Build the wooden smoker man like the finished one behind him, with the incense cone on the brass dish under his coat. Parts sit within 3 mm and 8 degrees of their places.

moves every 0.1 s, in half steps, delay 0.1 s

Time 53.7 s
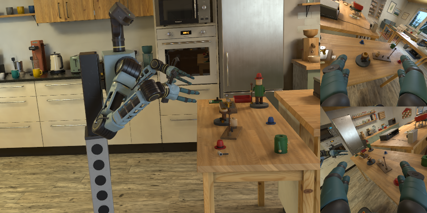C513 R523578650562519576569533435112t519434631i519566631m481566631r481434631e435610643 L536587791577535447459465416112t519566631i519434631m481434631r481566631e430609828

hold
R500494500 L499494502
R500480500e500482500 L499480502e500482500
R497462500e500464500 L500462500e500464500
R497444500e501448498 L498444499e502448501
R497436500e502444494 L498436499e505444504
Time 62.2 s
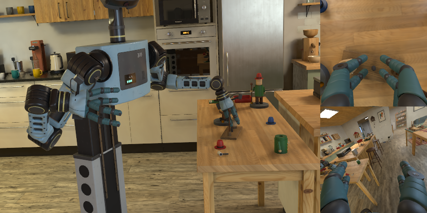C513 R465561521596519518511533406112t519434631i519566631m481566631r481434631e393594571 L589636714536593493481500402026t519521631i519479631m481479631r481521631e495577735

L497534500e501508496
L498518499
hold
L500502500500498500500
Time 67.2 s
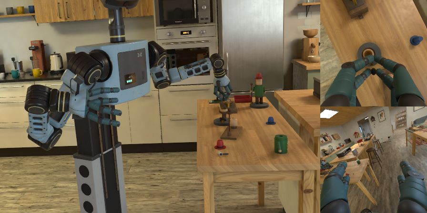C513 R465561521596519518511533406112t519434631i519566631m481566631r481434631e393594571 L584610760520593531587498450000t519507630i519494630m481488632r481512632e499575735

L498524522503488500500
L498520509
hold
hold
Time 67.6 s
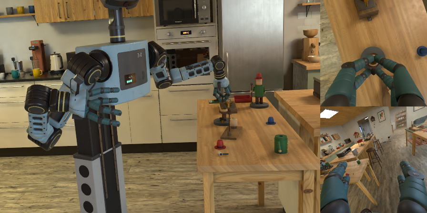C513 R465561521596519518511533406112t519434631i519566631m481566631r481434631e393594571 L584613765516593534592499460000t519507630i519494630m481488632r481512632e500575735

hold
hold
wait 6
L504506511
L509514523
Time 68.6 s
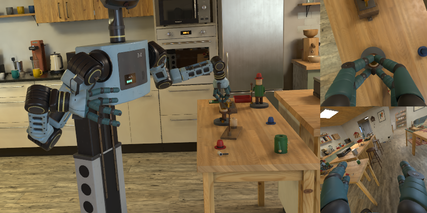C513 R465561521596519518511533406112t519434631i519566631m481566631r481434631e393594571 L584614765516593534592499460000t519507630i519494630m481488632r481512632e500575735

L511526527
L511536525
L507538514500500500500
L502534507
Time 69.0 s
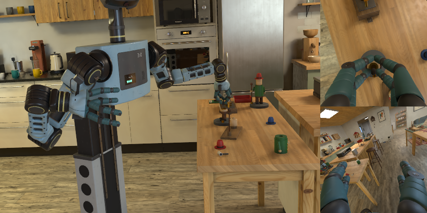C513 R465561521596519518511533406112t519434631i519566631m481566631r481434631e393594571 L586618770516593534592499460000t519507630i519494630m481488632r481512632e502575735

L500528500
L498520499
hold
hold
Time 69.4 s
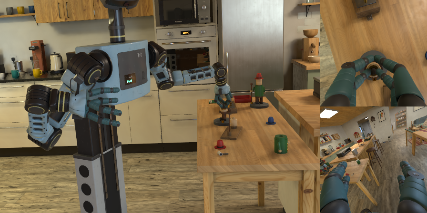C513 R465561521596519518511533406112t519434631i519566631m481566631r481434631e393594571 L586623770516593534592499460000t519507630i519494630m481488632r481512632e503576734

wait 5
Lt500499500i500502499m500506498r500494498
Lt500505500i500495500m500500498r500500498
Lt500511501i500488501m500494499r500506499
Lt500513501i500486501m500492500r500508500
Lm500492500r500508500
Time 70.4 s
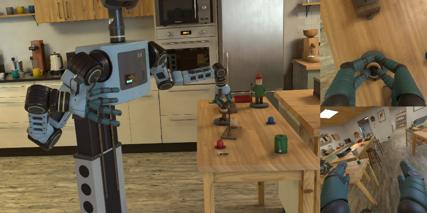C513 R465561521596519518511533406112t519434631i519566631m481566631r481434631e393594571 L586623770516593534592499460006t519512631i519490630m481486631r481514631e503577734

Lt500504500m500495500r500505500
Li500497500m500498500r500502500
hold
hold
hold
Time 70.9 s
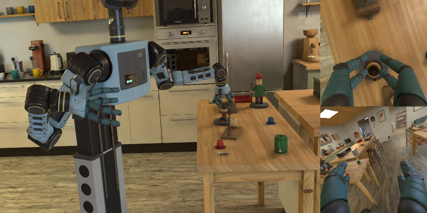C513 R465561521596519518511533406112t519434631i519566631m481566631r481434631e393594571 L586623770516593534592499460025t519521631i519479631m481479631r481521631e503577734

L498484499t500512500i500488500m500489500r500511500e501490506
L498466499t500520500i500480500m500481500r500519500e501486508
L500450497e502484510
L502442491e505486509
L506442477
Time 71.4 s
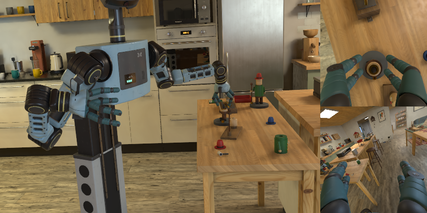C513 R465561521596519518511533406112t519434631i519566631m481566631r481434631e393594571 L586619770516593534592499460057t519537631i519464632m481465631r481535632e502575735

L511446455499502502500
L518454424497504503500
L527460398496506505500
L531468380496510505500e535488498
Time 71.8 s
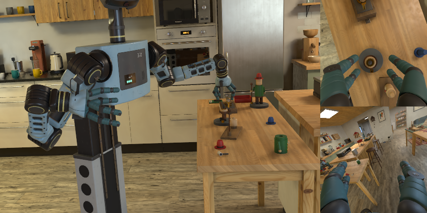C513 R465561521596519518511533406112t519434631i519566631m481566631r481434631e393594571 L587610764516593533591499459065t519541631i519459631m481460631r481540631e504573736

L533476372495512506500e542484496
L533482369493514505500e546484494
L533486369492514506500e553480492
L534490367492514506500e557478490
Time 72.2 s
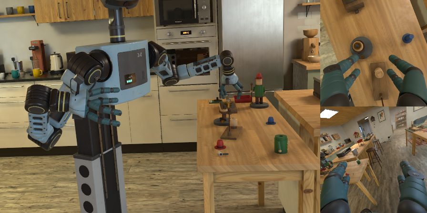C513 R465561521596519518511533406112t519434631i519566631m481566631r481434631e393594571 L593606743515594531589501454065t519541631i519459631m481460631r481540631e511571735

L534494367492514506500e564472488
L532496366492514506500
L533498369491514505500e568484471
L533498369491514505500e568512449
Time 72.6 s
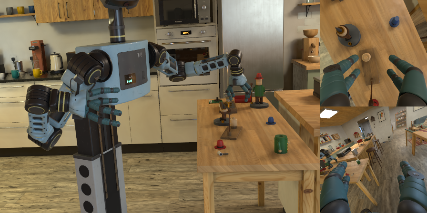C513 R465561521596519518511533406112t519434631i519566631m481566631r481434631e393594571 L599605721514595526584502447065t519541631i519459631m481460631r481540631e521567733

L533500369491514505500e567532431
L535502366492516504500e568538421
L535502363492516504500
L535504363492516504500
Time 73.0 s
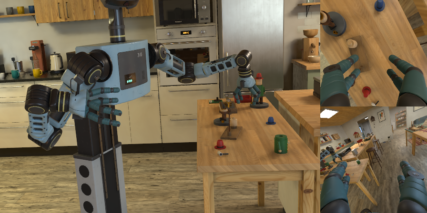C513 R465561521596519518511533406112t519434631i519566631m481566631r481434631e393594571 L604605699512597521580503440065t519541631i519459631m481460631r481540631e533570724

L534504365492516504500
L534508367492516504500
L534510367490516502500
L534512367492516501500
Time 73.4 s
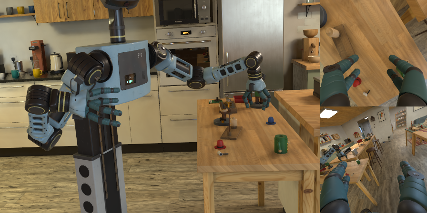C513 R465561521596519518511533406112t519434631i519566631m481566631r481434631e393594571 L610606677511598517574503433065t519541631i519459631m481460631r481540631e543574708

L532516366492514501500
L531520370493514502500
L530524375494512501500
L526530389496508499500
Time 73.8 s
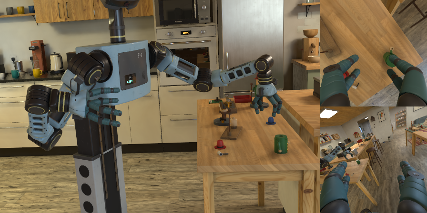C513 R465561521596519518511533406112t519434631i519566631m481566631r481434631e393594571 L616609655510599512568502427065t519541631i519459631m481460631r481540631e550574690

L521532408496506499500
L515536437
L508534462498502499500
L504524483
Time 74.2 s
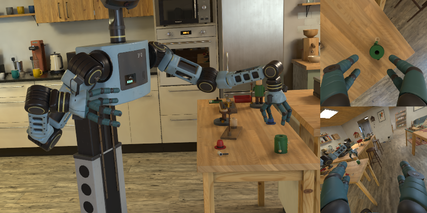C513 R465561520596519518511533406112t519434631i519566631m481566631r481434631e393594571 L620614638510599509565501424065t519541631i519459631m481460631r481540631e553571676

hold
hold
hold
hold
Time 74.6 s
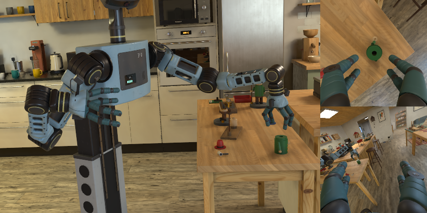C513 R465561521596519518511533406112t519434631i519566631m481566631r481434631e393594571 L621617636510599509565500424065t519541631i519459631m481460631r481540631e552572673

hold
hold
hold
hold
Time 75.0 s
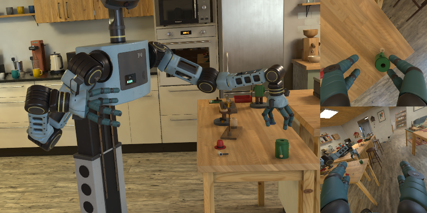C513 R465561521596519518511533406112t519434631i519566631m481566631r481434631e393594571 L621617636510599509565500424065t519541631i519459631m481460631r481540631e552572674

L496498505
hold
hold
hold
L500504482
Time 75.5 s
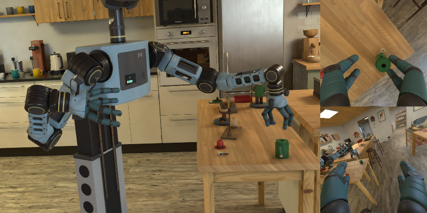C513 R465561521596519518511533406112t519434631i519566631m481566631r481434631e393594571 L621617636510599509565500424065t519541631i519459631m481460631r481540631e552572674

L498508462
L497518443500498500500
L499526442
L497538456
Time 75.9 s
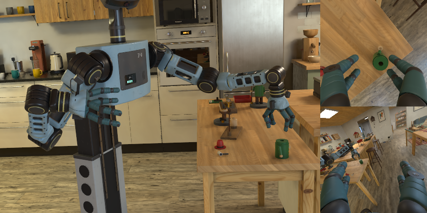C513 R465561521596519518511533406112t519434631i519566631m481566631r481434631e393594571 L621618631510599509565500424065t519541631i519459631m481460631r481540631e552571669

L498546475
L499554492498500499500
L498556499
L499548502
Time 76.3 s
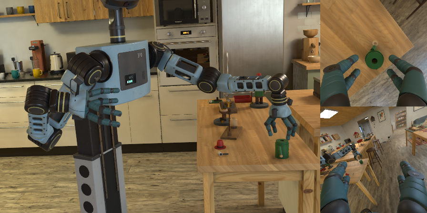C513 R465561520596519518511533406112t519434631i519566631m481566631r481434631e393594571 L621626625510599509566501425065t519541631i519459631m481460631r481540631e552570663

L499536502
L499520502
hold
hold
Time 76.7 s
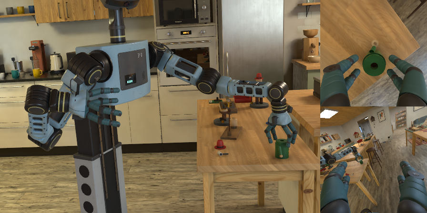C513 R465561520596519518511533406112t519434631i519566631m481566631r481434631e393594571 L621633625510599509566500425065t519541631i519459631m481460631r481540631e551570661

hold
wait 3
Lt500488500i500512500m500512500r500489500
hold
Lt500488500i500512500m500512500r500488500
